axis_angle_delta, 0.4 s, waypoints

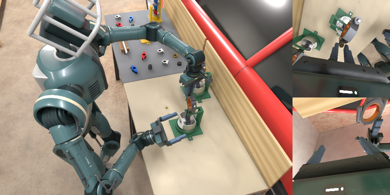R 487 -70 236, 88 30 37, -33 94 2, 110. L 532 118 259, -1 -1 -100, -78 -63 1, 17. Base. Camera 392 -715 1170, -5 65 -76, 100 9 0

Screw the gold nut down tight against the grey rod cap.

right position: 0.0 0.0 0.0; rotation: -0.39 -0.91 -0.14 0.1
left position: -0.1 -0.2 -0.1; rotation: 0.00 0.01 1.00 30.1; gripper: 1.0
base: 0.0 0.0 0.0
